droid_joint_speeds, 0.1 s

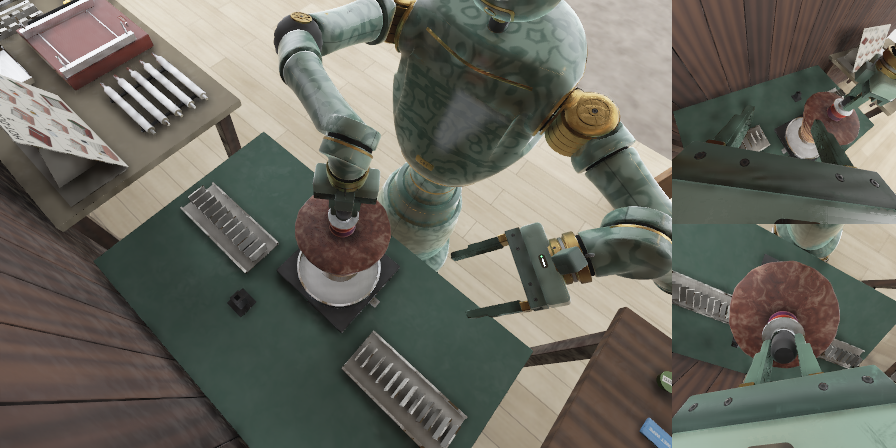R joints 114 7 -89 73 146 -120 72, 510 -2 391, -1 1 -100, -59 81 1, 31. L joints 83 67 -42 114 117 -82 -150, 521 252 497, 61 -54 -57, -65 -76 1, 80. Torso joints 311. Base. Camera 777 195 1018, -33 -27 -90, -67 74 3

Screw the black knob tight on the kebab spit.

[0.14, 0.00, -0.21, 0.00, 0.05, 0.23, 0.66, 0.79, 0.00, 0.00, 0.00, 0.00, 0.00, 0.00, 0.00, 0.28, 0.000, 0.000, 0.000, 0.00]
